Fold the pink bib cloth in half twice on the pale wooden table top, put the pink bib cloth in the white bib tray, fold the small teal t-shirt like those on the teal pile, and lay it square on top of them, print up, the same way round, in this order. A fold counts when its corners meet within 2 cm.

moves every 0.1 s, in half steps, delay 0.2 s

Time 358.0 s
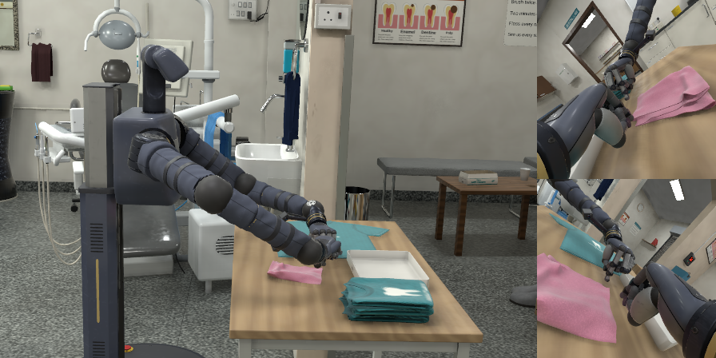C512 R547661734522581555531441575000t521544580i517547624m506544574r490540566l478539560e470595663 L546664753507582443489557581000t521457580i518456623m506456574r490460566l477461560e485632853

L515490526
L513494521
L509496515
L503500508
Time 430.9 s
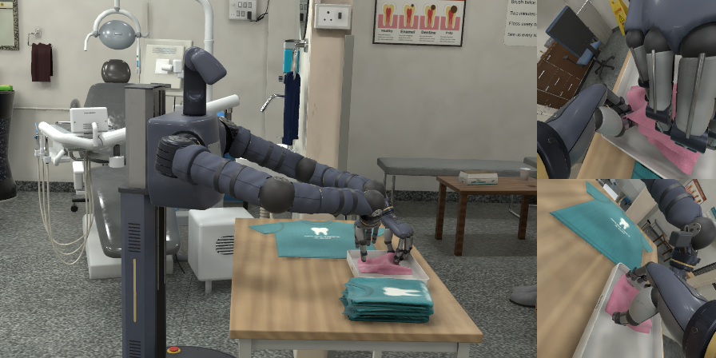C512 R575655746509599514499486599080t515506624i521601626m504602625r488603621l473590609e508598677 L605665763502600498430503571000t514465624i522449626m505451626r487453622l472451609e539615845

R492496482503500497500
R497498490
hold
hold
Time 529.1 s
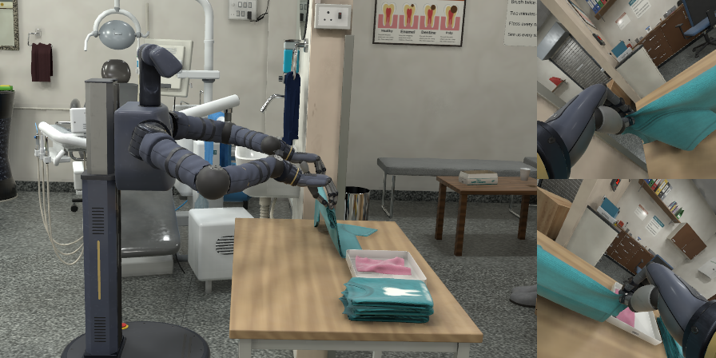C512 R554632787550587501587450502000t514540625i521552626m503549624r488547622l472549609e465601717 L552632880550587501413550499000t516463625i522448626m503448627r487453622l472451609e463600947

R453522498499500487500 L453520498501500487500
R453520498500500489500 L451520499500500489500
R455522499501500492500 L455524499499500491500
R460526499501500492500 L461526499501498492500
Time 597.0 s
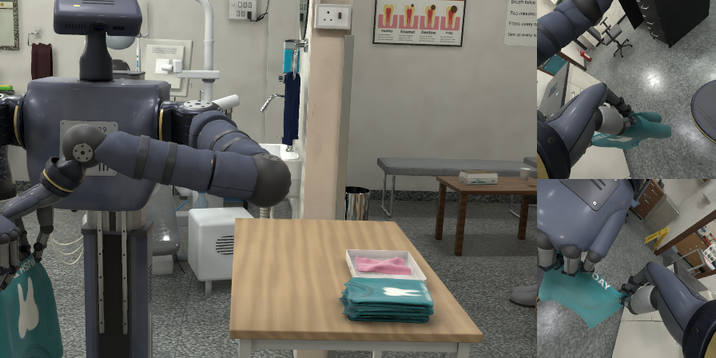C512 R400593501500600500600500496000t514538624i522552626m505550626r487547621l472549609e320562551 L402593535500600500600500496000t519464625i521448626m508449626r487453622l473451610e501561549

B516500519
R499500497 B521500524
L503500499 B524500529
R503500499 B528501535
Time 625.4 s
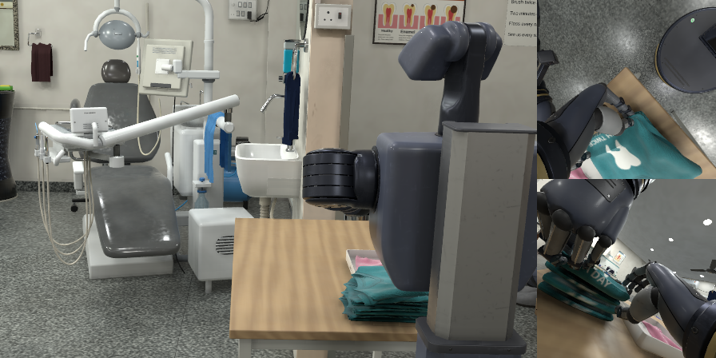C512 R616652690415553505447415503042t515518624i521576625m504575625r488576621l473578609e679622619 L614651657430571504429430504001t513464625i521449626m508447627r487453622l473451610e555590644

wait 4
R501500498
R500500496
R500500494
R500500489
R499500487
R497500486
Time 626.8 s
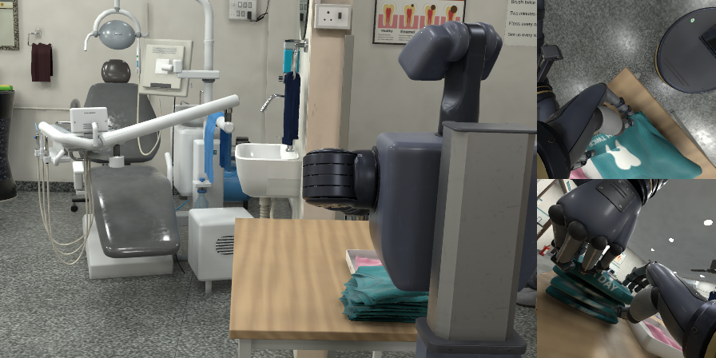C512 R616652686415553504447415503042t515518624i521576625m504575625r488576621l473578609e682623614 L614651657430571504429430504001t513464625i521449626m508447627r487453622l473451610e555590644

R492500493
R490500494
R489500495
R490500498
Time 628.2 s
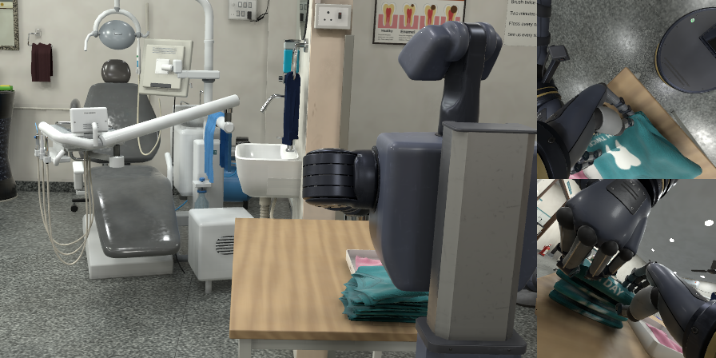C512 R613652684415553505447415503032t515523624i521571625m504570625r488570621l472572609e682625612 L614651657430571504429430504001t513464625i521449626m508447627r487453622l473451610e555590644

Rt500504500i500496500m500495500r500495500l500495500
Rt500505500i500496500m500495500r500496500l500495500
Rt500505500i500496500m500495500r500496500l500495500
Rt500505500i500496500m500495500r500495500l500495500
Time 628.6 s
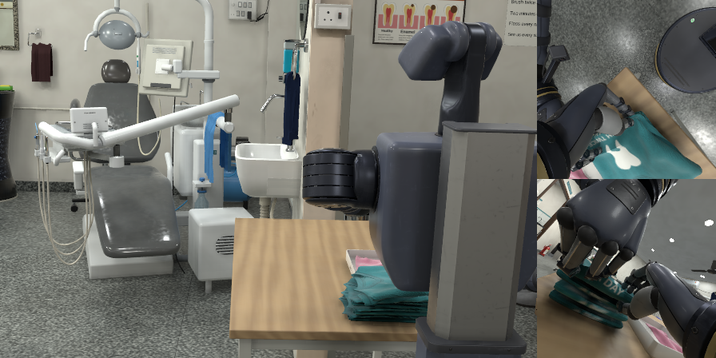C512 R613652684415553505447415503022t515528625i521566625m504563625r488564621l472566609e682625612 L614651657430571504429430504001t513464625i521449626m508447627r487453622l473451610e555590644

Rt500505500i500496500m500495500l500495500
Rt500505500i500496500m500495500r500495500l500495500
Rt500505500i500496500m500495500r500495500l500495500
Rt500505500i500496500m500495500r500495500l500495500
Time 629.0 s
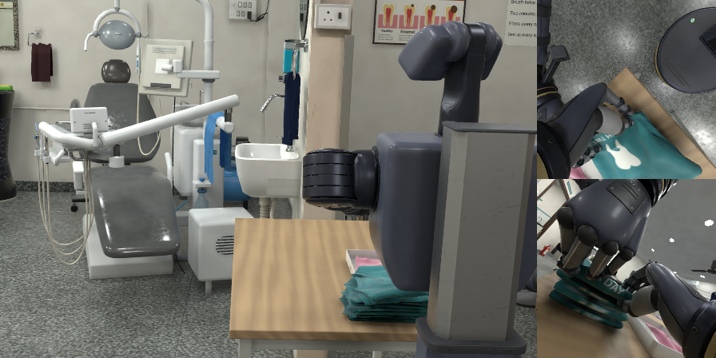C512 R613652684415553505447415503011t515534625i521561625m504558625r488559621l472559609e682625612 L614651657430571504429430504001t513464625i521449626m508447627r487453622l473451610e555590644

Rt500506500i500495500m500494500r500495500l500494500
Rt500507499i500495500m500493499r500495500l501494500
Rt500508499i500494500m500492499r500495500l501494500
Rt500504498i500493499m500494498r500495500
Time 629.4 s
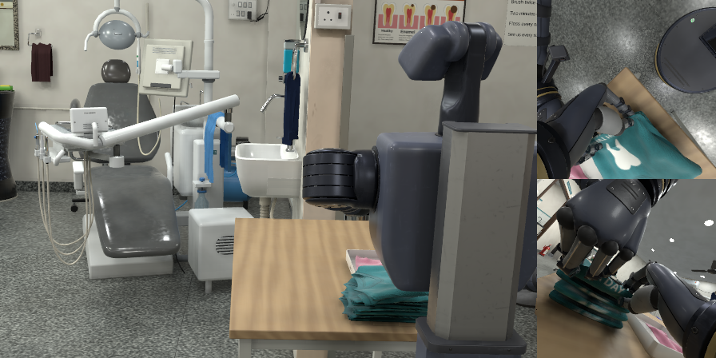C512 R613652684415553505447415503006t515536626i521558626m504555627r488553622l472553609e682625612 L614651657430571504429430504001t513464625i521449626m508447627r487453622l473451610e555590644

Rt500505499i500492499m501497498r500495500
Ri500491498
hold
Rt502522493i498490496m500491497
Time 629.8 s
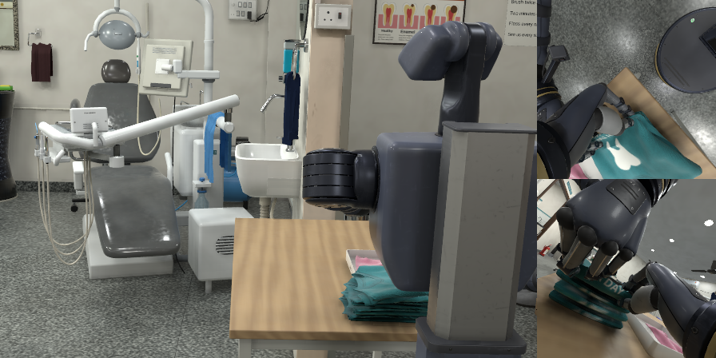C512 R613652684415553505447415503005t515533626i522554627m504554627r488548622l473549609e682625612 L614651657430571504429430504001t513464625i521449626m508447627r487453622l473451610e555590644

Rt504535485i497483492m501487494
Rt505544477i497478489m501485492 L500498500
R497496501499500497500t505543478 L498490499499500497500
R497490503500500494500t504542478i494479490m500484492 L495480502501500492500
R495482502500500489500i496477489 L491470505501500487500
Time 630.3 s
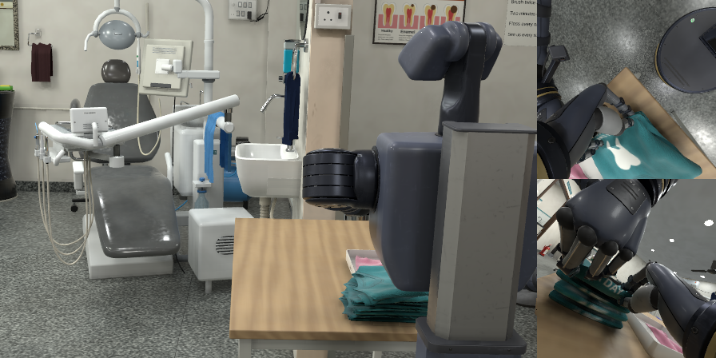C512 R613652684415553504447415503003t516536626i524553626m506554627r488547622l473549609e682624612 L614651657430571504429430504001t513464625i521449626m508447627r487453622l473451610e554589644

R492474503499500487500i497477489 L489462506502502484500
R491470505500500483500 L486454507502502479500
R489468506499500482500t505541479i496476489 L483450510503502477500
R488468508499500482500 L480450511503504477500
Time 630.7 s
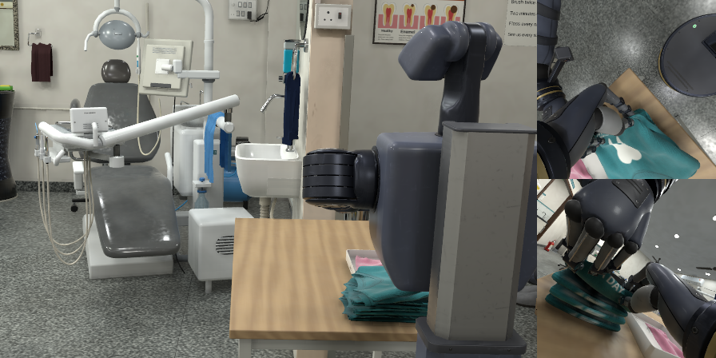C512 R612648685421561504440420503001t515537625i522554627m501552627r488547622l473549609e686621613 L613644658438579506422438504001t513464625i521449626m508447627r487453622l473451610e544587647

R487466510499500482500 L480450511502504479500
R485468509499502482500i496474488m504486493e518470518 L479450513501504481500
R484466508500502485500e516470519 L477452514502504484500
R483466510498502484500 L474454515502504486500
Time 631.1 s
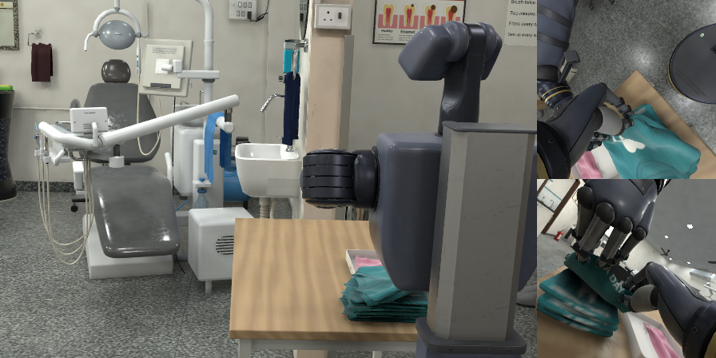C512 R610641687430571504429430504000t516539625i523555627m501551627r488547622l473549609e690616616 L609633661453588509412452505001t513464625i521449626m508447627r487452622l473451610e532585649

R480468511498502484500 L474456517502504486500
R479468513498502484500 L473456519502504484500
R479468513498502484500 L473456519502504484500
R479466515499504487500 L473458519502506486500
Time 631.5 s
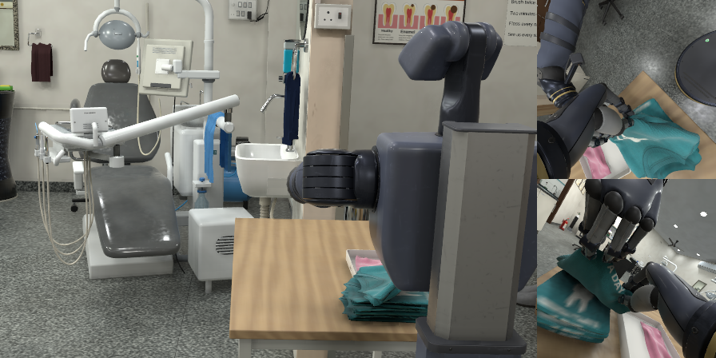C512 R606634689439579503421439506000t517538625i522555627m503551627r488547622l473549609e691609621 L604623664464593512407463508001t513464625i521449626m508447627r487452622l473451610e522583649

R477468514498506488500 L473458519501506487500
R477468514496506488500 L470458520500506489500
R476466516496506488500 L469460522501508487500
R474468517496506488500 L469462522499508487500
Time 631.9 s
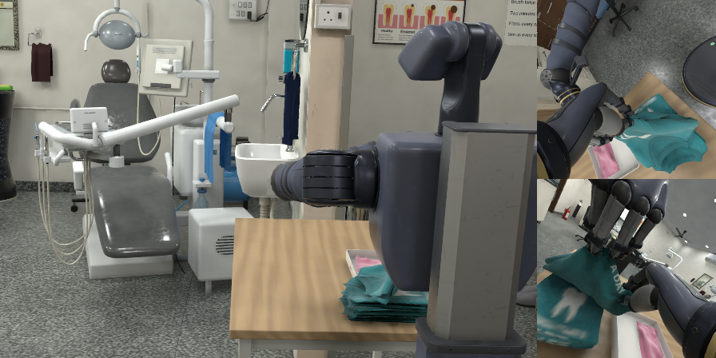C512 R601628693448585504415448510000t517539625i522555627m503551627r488547622l473549609e690604627 L598614669475596514404474511001t513464625i521449626m508447627r487452622l473451610e513581648

R472468517496506488500e487464531 L468462521498508488500
R473468519496506488500 L467464523500508489500
R473470519496506488500 L466466525501508487500
R471474518496508488500 L466468525501508487500
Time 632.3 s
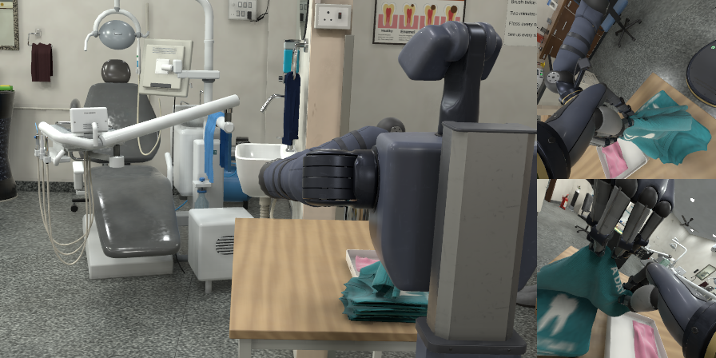C512 R596621696456590503411457516000t517538625i522555627m503551627r488547622l473549609e687596634 L592605674485598515403483518001t513464625i521449626m508447627r487453622l473451610e507580646

R470474520498510488500 L465468527499508487500
R471472523497510490500 L465470529498510488500e477490493
R471474525496508490500 L464470531498510488500
R470476527496508488500 L461470532498510488500
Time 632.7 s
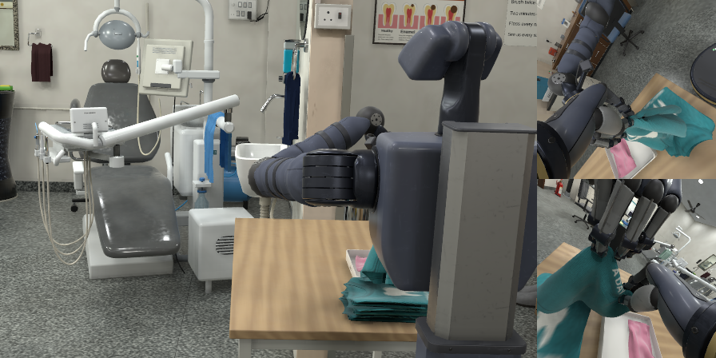C512 R590615701465594503409465522000t516539625i522555627m503551627r488547622l473549609e681590641 L585598680496599515403493524001t513464625i521449626m508447628r487453622l473451610e501579644

R468476526496510488500 L459474531499510487500
R466478525496510488500 L459476531499510487500
R464482524496510488500 L458480528498508488500
R463486522497510490500 L460484525499508491500
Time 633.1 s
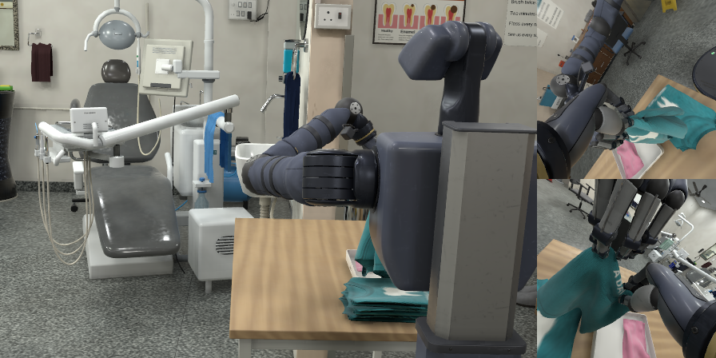C512 R583610707473596501408474530000t516539625i522555627m503551627r488547622l473549609e672582647 L576592687507599514405502531001t513463625i521449626m508446628r487453621l473451610e498578643

R462490519497508492500 L457490521499508491500
R459494516499506493500 L455492521499506493500
R456494517500504496500e453480513 L451496519499504497500
R453496515499504497500e449480514 L450496516499504497500
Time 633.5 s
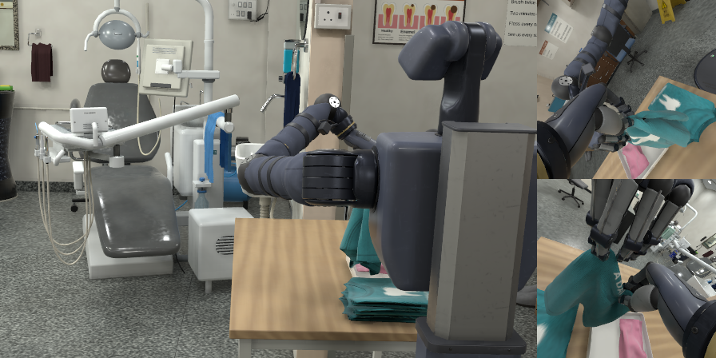C512 R575607712480598500409482536000t516539625i522555627m503551627r488547622l473549609e662577651 L567589692516598512408510537001t513463625i521449626m508446628r487453621l473451610e496578642

R452496513499504497500 L451496515499504497500
R455498510500502496500 L454496512499502497500
R460498508 L459496509499502497500
R470498505501502498500 L470498505
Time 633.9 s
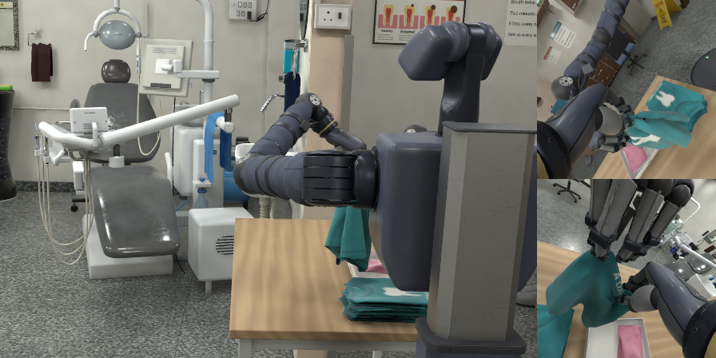C512 R565606715483599499409485539000t516539625i522555627m503551627r488547622l473549609e650574654 L556589696518598511409513540001t513463625i521449626m509446628r487453621l473451610e493577641

R481498505 L480498502
R492498503500502500500 L491500501500500500500
hold
hold
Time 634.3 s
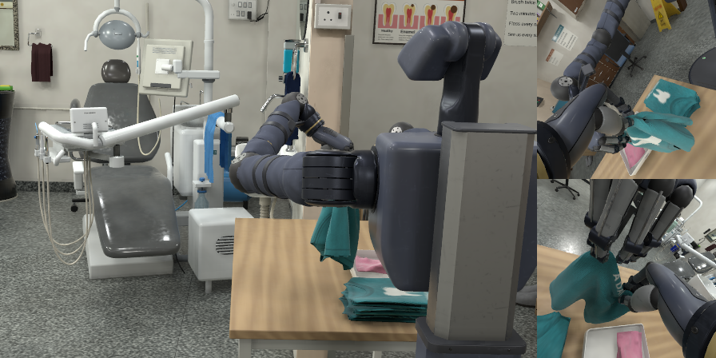C512 R559606716485599499409486540000t516539625i522555627m503551627r488547622l473549609e645573654 L550588697519598510409514540001t513463625i521449626m509446628r487453621l473451610e492576640

L500498500
hold
hold
hold
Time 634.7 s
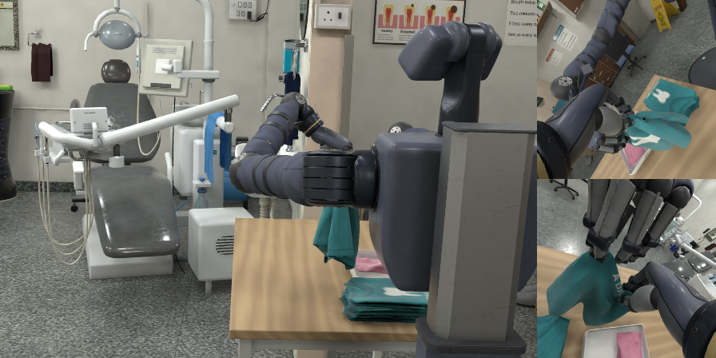C512 R559606716484599499409486540000t516539625i522555627m503551627r488547622l473549609e645573654 L550588697519598510409514540001t513463625i521449626m509446628r487453621l473451610e492576640

hold
hold
hold
hold
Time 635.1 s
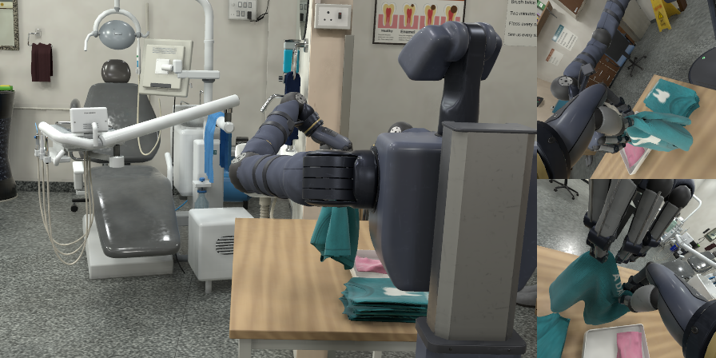C512 R559606716484599499409486540000t516539625i522555627m503551627r488547622l473549609e645573654 L550588697519598510409514540001t513463625i521449626m509446628r487453621l473451610e492576640

hold
hold
hold
hold
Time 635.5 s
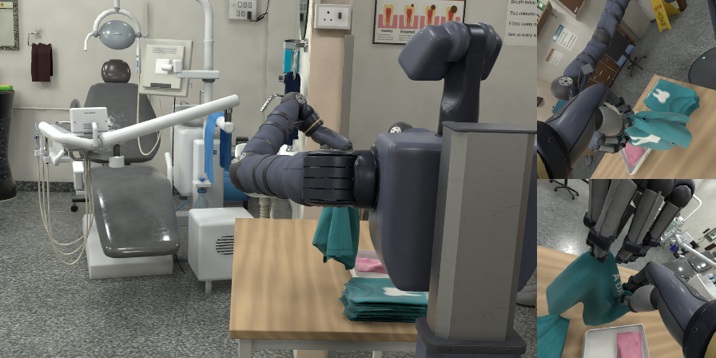C512 R559606716484599499409486540000t516539625i522555627m503551627r488547622l473549609e645573654 L550588697519598510409514540001t513463625i521449626m509446628r487453621l473451610e492576640

hold
hold
R492506503 L494504504
R485512509 L485510509
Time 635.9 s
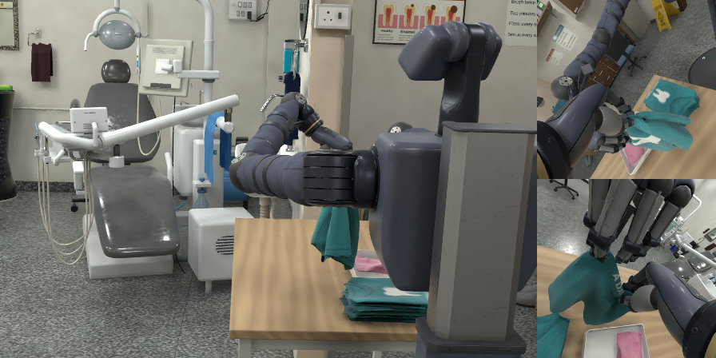C512 R559606716484599499409486540000t516539625i522555627m503551627r488547622l473549609e645573654 L550588697519598510409514540001t513463625i521449626m509446628r487453621l473451610e492576640

R479518513503500499500 L479518513
R476522516 L476524516
R476526516503498499500e458496498 L477528514
R477528514e458490498 L478528512500498500500
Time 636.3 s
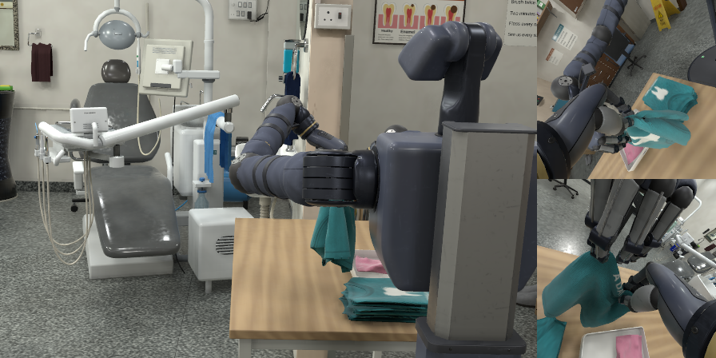C512 R555610719485599500409486540000t516539625i522555627m503551627r488547622l473549609e638573654 L546592700519598510409514540001t513463625i521449626m509446628r487453621l473451610e492577640

R482526512503500499500e467492497 L483528510
R488526508503500499500e477498497 L489528506e494506493
R497526503504498500500 L496526500502498501500
R503524499504496502500 L503524497501496503500
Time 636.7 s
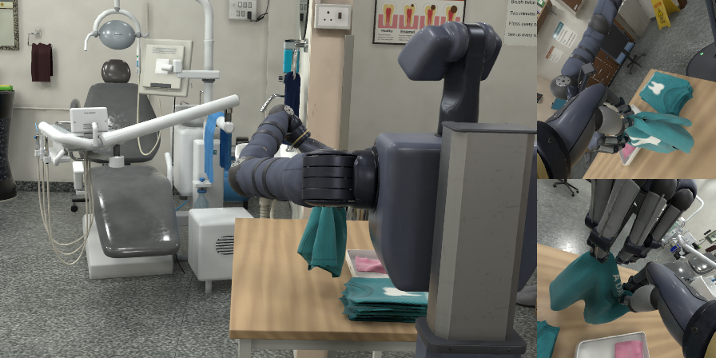C512 R551616722485599501409486539000t516539625i522555627m503551627r488547622l473549609e631572653 L542599702519598510409514539001t513463625i521449626m509446628r487453621l473451610e491579640

R510524491502496505500 L515524491502496505500
R519522486501494507500 L524522484502494505500
R527522481503494508500 L531520478502494505500
R531520478503494508500 L534518475503494508500
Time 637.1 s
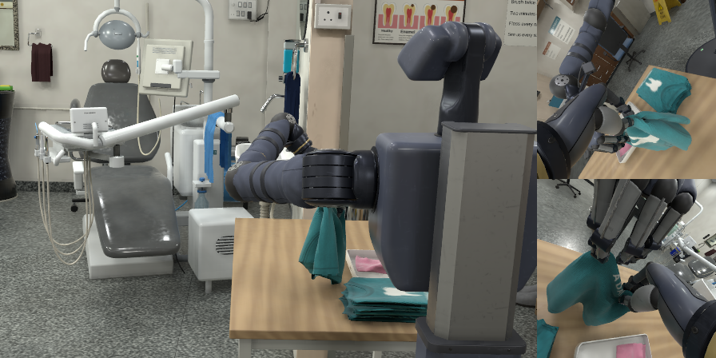C512 R553621720482598503408483535000t516539625i522555627m503551627r488547622l473549609e636577653 L545604700516598512407511536001t513463625i521449626m509446628r487453621l473451610e489582637

R530518480501494507500 L534516475503494508500
R527512481501494507500 L531514476501494507500
R525512480503492508500 L531514478501492509500
R525510480503492510500 L531512478501492509500
